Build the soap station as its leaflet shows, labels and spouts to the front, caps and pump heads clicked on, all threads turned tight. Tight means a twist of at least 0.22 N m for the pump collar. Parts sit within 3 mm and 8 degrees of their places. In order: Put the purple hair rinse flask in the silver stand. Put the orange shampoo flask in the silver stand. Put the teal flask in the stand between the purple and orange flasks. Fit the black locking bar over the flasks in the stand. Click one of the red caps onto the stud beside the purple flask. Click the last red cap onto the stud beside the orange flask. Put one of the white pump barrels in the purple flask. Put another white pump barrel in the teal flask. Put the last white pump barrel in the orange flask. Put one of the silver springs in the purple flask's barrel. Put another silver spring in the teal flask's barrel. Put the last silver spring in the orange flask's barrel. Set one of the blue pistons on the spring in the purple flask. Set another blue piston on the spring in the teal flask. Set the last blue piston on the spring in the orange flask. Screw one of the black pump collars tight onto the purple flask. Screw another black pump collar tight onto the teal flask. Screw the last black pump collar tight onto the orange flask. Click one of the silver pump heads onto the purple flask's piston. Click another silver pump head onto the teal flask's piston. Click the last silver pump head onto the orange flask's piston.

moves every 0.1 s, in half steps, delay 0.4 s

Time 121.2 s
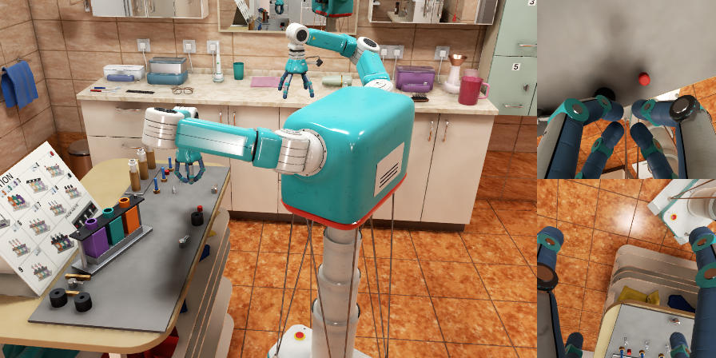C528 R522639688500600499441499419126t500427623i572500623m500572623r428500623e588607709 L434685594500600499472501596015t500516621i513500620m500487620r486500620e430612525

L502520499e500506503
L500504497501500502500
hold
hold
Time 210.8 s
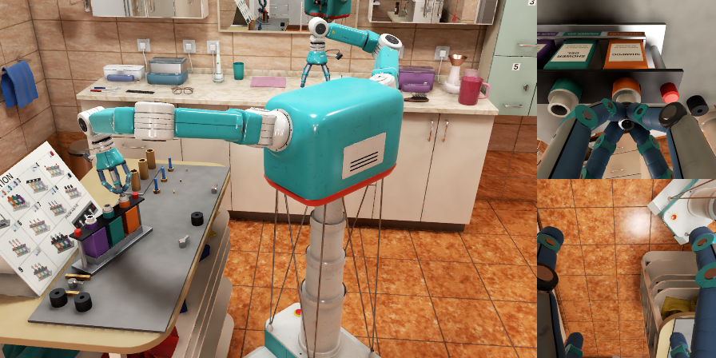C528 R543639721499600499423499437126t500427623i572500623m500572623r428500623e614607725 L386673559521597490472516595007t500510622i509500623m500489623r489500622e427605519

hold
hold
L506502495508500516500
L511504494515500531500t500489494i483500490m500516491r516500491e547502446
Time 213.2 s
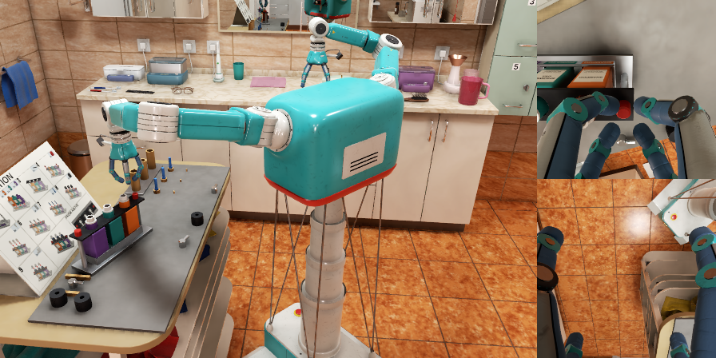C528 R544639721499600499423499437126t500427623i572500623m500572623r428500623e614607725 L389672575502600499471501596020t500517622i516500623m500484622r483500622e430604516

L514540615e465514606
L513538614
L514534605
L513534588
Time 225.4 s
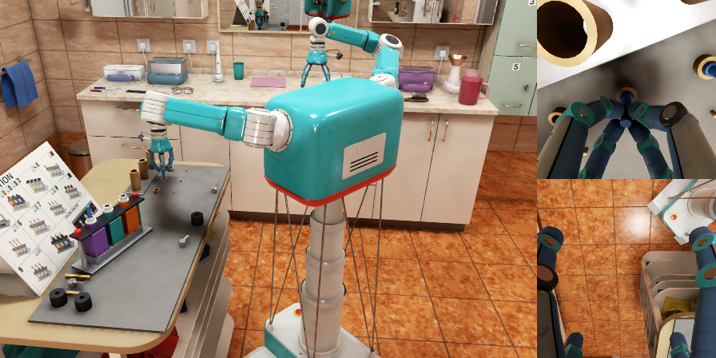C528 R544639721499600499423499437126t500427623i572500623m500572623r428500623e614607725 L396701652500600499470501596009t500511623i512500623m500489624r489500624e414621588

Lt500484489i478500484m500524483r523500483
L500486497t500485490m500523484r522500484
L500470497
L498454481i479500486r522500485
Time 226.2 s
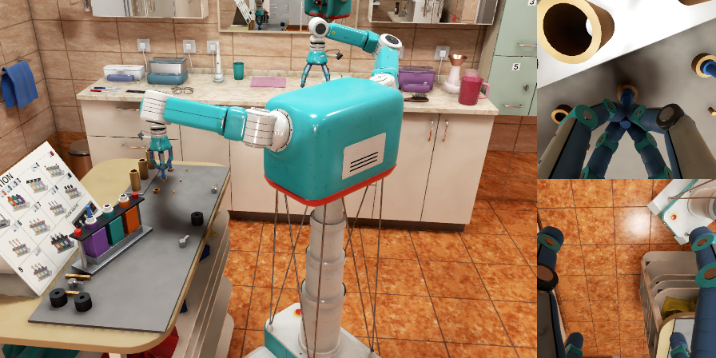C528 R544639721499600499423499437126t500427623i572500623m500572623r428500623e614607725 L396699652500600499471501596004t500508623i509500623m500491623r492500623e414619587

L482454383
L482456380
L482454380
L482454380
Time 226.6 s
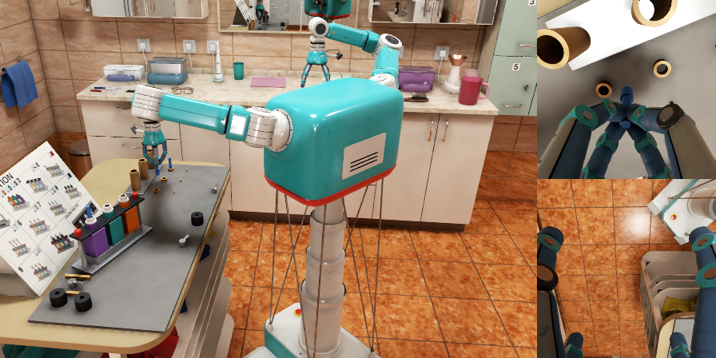C528 R544639721499600499423499437126t500427623i572500623m500572623r428500623e614607725 L394687636500600500471500596004t500508622i509500623m500491623r492500623e412611570

L482454383
L482454383
L481454382
L483454382
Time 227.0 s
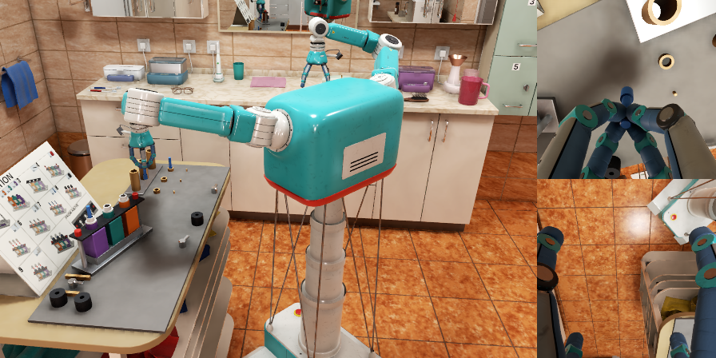C528 R544639721499600499423499437126t500427623i572500623m500572623r428500623e614607725 L390678610500600500471500596004t500508622i509500623m500491623r492500623e415605545

L482454380
L481454382
L481456382
L484464389e540510454
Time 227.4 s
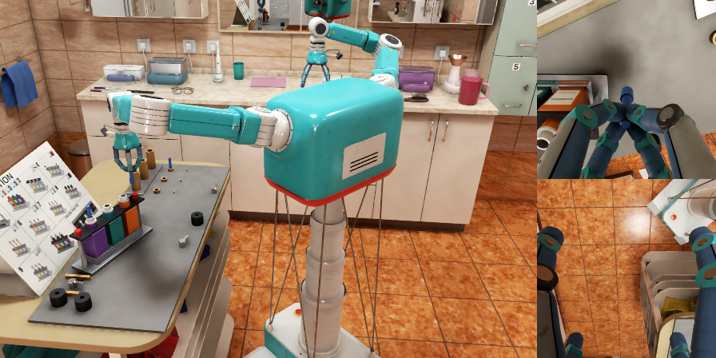C528 R544639721499600499423499437126t500427623i572500623m500572623r428500623e614607725 L386669584500600500471500596004t500508622i509500623m500491623r492500623e424603524

L487480402
L489502429
L495526465499500498500
L498528491
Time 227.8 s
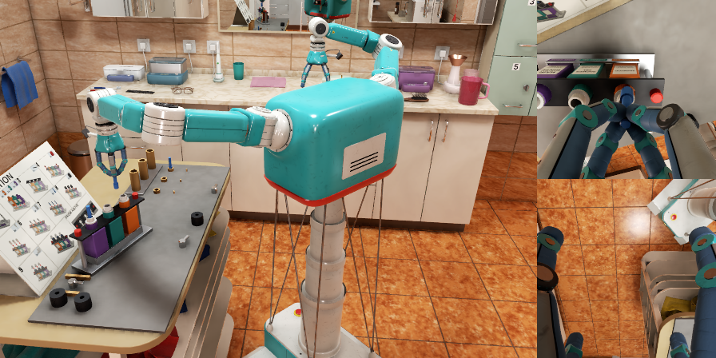C528 R544639721499600499423499437126t500427623i572500623m500572623r428500623e614607725 L382659558500600500471500596004t500508622i509500623m500491623r492500623e435603510

hold
hold
hold
L503502500497500500500
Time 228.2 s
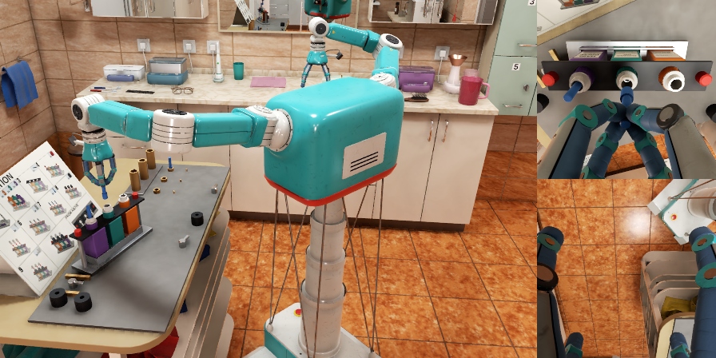C528 R544639721499600499423499437126t500427623i572500623m500572623r428500623e614607725 L380660543500600500471500596004t500508622i509500623m500491623r492500623e440605505

L504508502
L503508500499500498500
L502508499
L500510500
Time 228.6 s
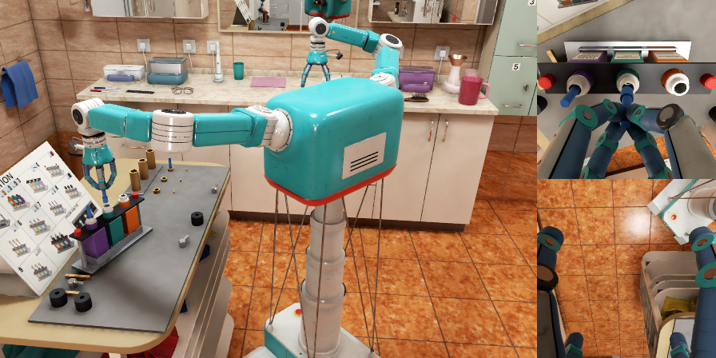C528 R544639721499600499423499437126t500427623i572500623m500572623r428500623e614607725 L380661543500600500471500596004t500508622i509500623m500491623r492500623e440605505

L500512500
hold
L502500499
hold
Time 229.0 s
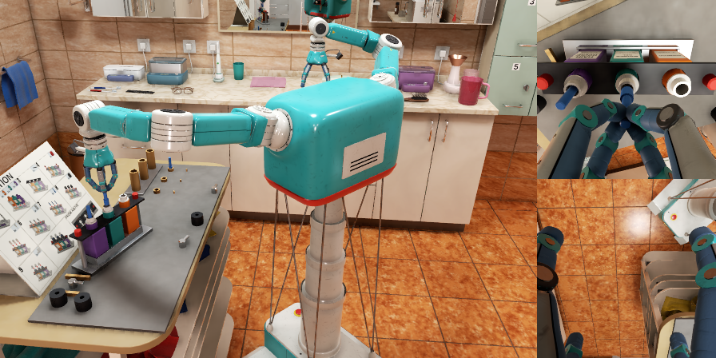C528 R544639721499600499423499437126t500427623i572500623m500572623r428500623e614607725 L380664543501600498471502596004t500508622i509500623m500491623r492500623e440605505

L502498499
hold
hold
hold
L500500500
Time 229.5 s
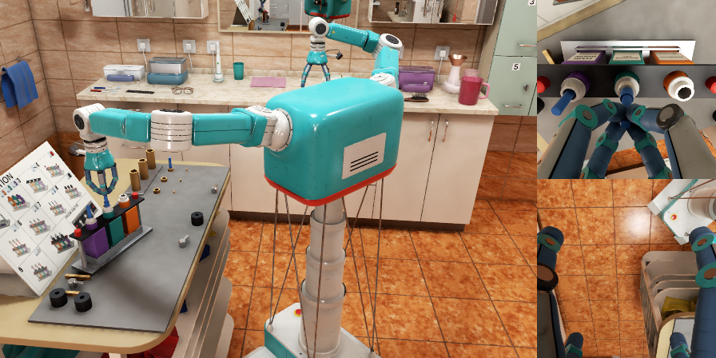C528 R544639721499600499423499437126t500427623i572500623m500572623r428500623e614607725 L380666543501600498471502596004t500508622i509500623m500491623r492500623e439605505

Lt500486491i479500485m500523483
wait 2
L502506499
L502516499
L502518499
L502512499t500489494i484500490m500518489r517500490
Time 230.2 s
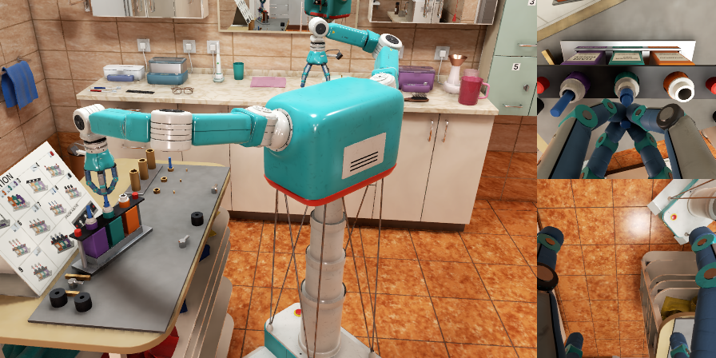C528 R544639721499600499423499437126t500427623i572500623m500572623r428500623e614607725 L380666544501600498471502596004t500508623i509500622m500491623r492500623e439605505

L502506499t500496498i494500497m500506497r506500497
Lt500501500i501500500m500499500r499500500
L500498500t500502500i502500500m500498500r498500500
Lt500503500i503500500m500497500r497500500
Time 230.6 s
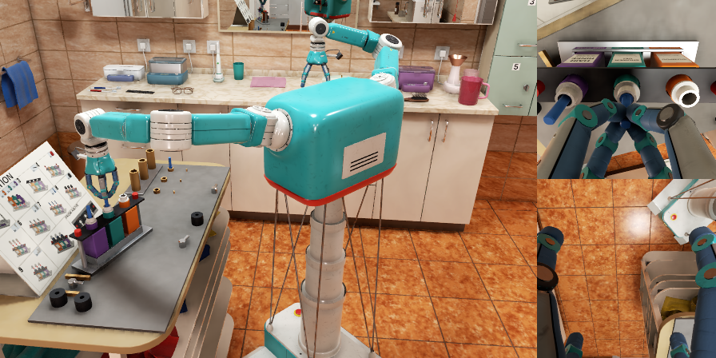C528 R544639721499600499423499437126t500427623i572500623m500572623r428500623e614607725 L380669543501600498471502596004t500508623i509500622m500491623r492500623e439605506

Lt500504499i504500499m500496499r496500499
Lt500507500i506500500m500493500r493500500
Lt500505500m500495500r494500500
hold
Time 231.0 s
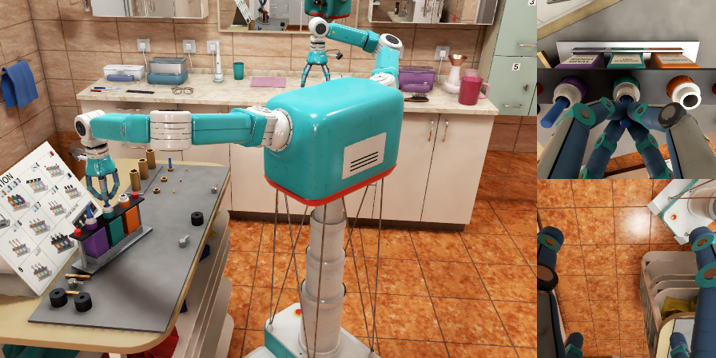C528 R544639721499600499423499437126t500427623i572500623m500572623r428500623e614607725 L380670544501600498471502596008t500511623i511500623m500489624r489500624e439605506

Lt500501500
L502496499m500499500
L502486499
L502472499
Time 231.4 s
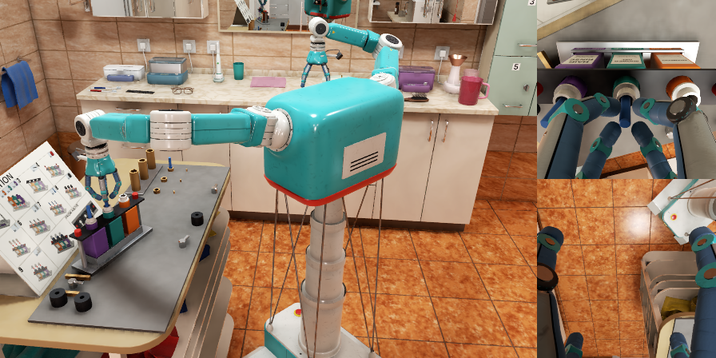C528 R544639721499600499423499437126t500427623i572500623m500572623r428500623e614607725 L380670544501600498471502596020t500517623i516500623m500483623r484500623e439605506

L500456500
L500448500
L500454500
L502466499
L502480499
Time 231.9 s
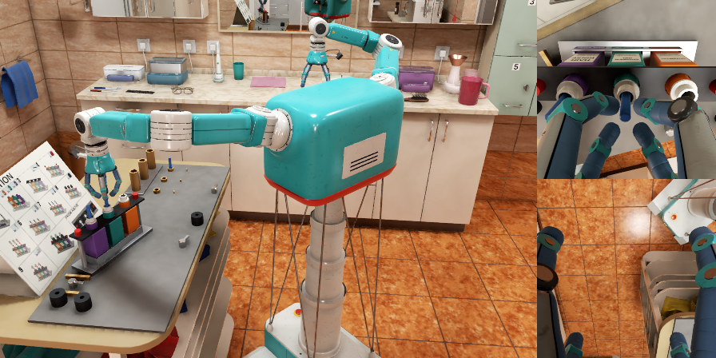C528 R544639721499600499423499437126t500427623i572500623m500572623r428500623e614607725 L380667543501600498471502596022t500517623i517500623m500482623r482500623e439605505

hold
hold
hold
B500500496
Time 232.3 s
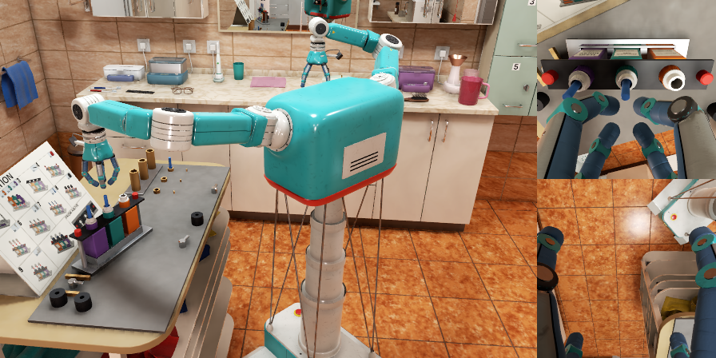C528 R544639721499600499423499437126t500427623i572500623m500572623r428500623e614607725 L380658544501600498471502596022t500517623i517500623m500482623r482500623e440604505

B500500486
B499500470
L501498502 B499499454
R504498499 B499498443
L499498506 B499497434
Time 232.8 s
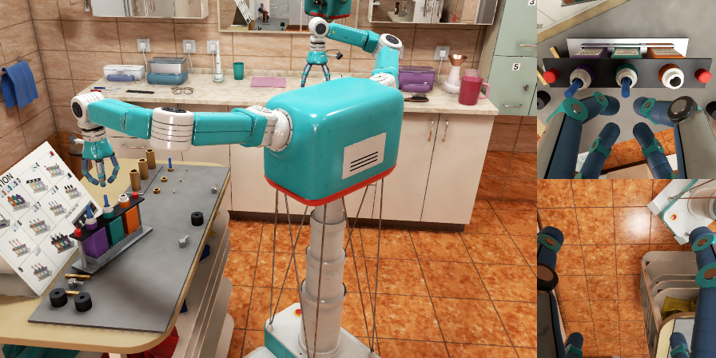C528 R544639721499600499423499437126t500427623i572500623m500572623r428500623e614607725 L380657544501600498471502596022t500517623i517500623m500482623r482500623e440604505

B498496428
B498494428
R502498499 B499492431
B499490437
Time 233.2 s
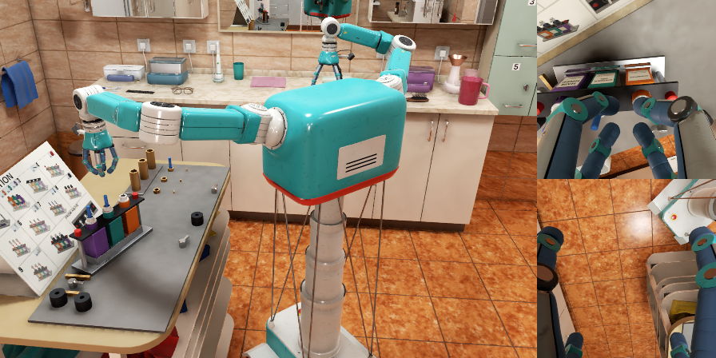C528 R558639720499600499416499446126t500427623i572500623m500572623r428500623e627607715 L375657563501600498482502598022t500517623i517500623m500482623r482500623e429604518

B498489448
B497488464
R497496497 L499498493 B497486478
hold
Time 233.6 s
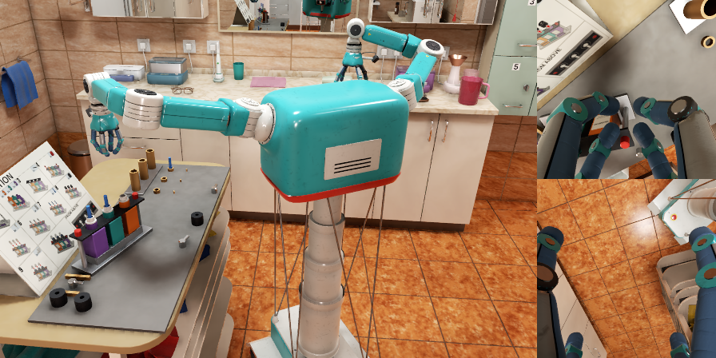C528 R581639714499600499407499464126t500427623i572500623m500572623r428500623e649607695 L370657598501600498503502600022t500517623i517500623m500482623r482500623e414604543

R498498501 L500496497e499508498
hold
L499498496
hold
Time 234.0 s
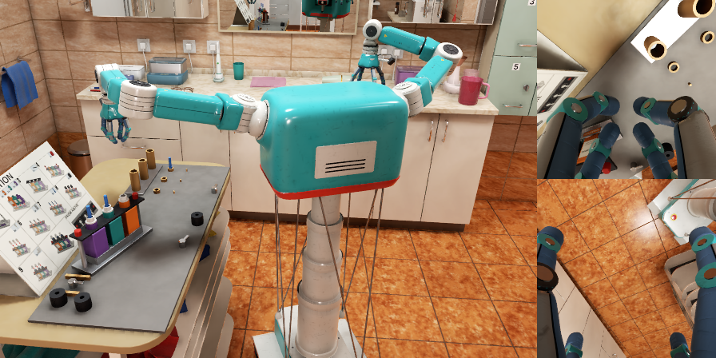C528 R593639710499600499403499476126t500427623i572500623m500572623r428500623e658607683 L370657619500600498514502599022t500517623i517500623m500482623r482500623e407604559

R500498500
hold
hold
hold
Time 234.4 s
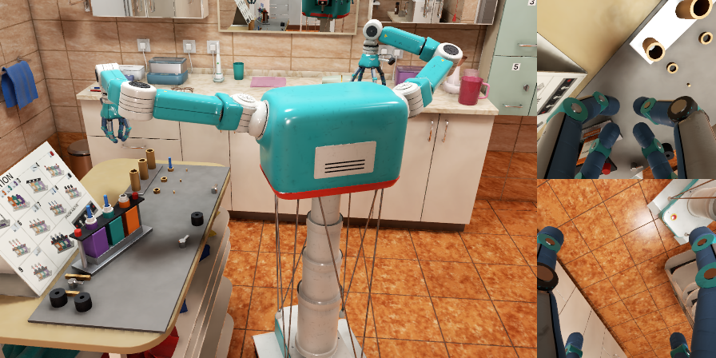C528 R593639710499600499403499476126t500427623i572500623m500572623r428500623e658607683 L370657619500600498515502599022t500517623i517500623m500482623r482500623e407605559

hold
L501482502 B500500500
L506474508
L518498534
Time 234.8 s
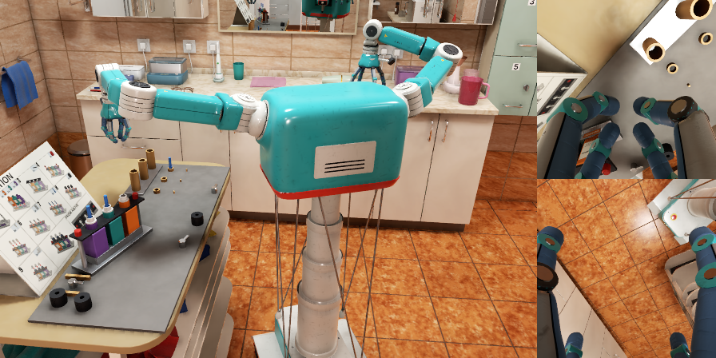C528 R593639710499600499403499476126t500427623i572500623m500572623r428500623e658607683 L370657619500600498515502599022t500517623i517500623m500482623r482500623e407605559

L532528554
L543548571
L547560586
L548562590503500500500
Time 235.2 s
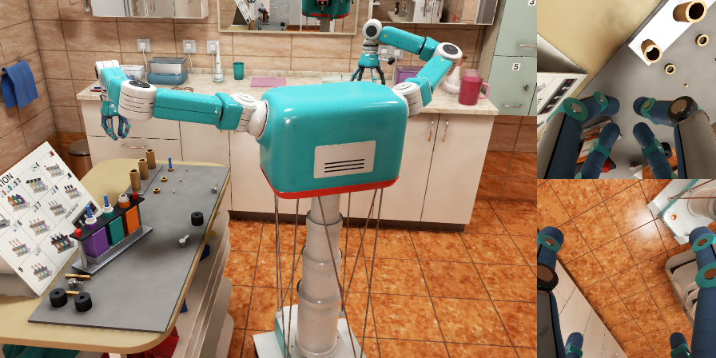C528 R593639711499600499403499476126t500427623i572500623m500572623r428500623e658607684 L370655621500600498515502599022t500517623i517500623m500482623r482500623e406605560

L549560589
L550558586
L548560587503500500500
L549562589
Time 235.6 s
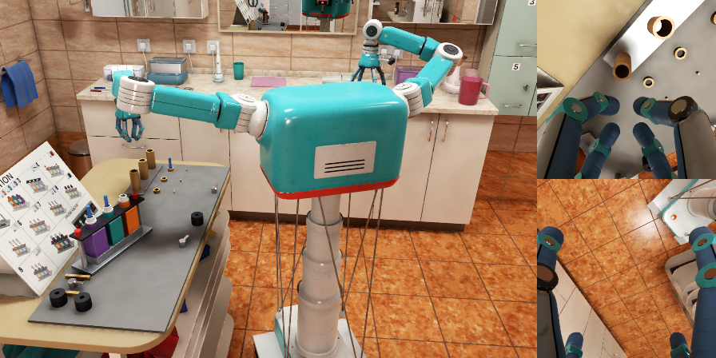C528 R593639710499600499403499476126t500427623i572500623m500572623r428500623e658607683 L378664636500600498515502599022t500517623i517500623m500482623r482500623e403604570

L547558586e500514595
L545554577e507512590
L538548565
L521542535501500502500
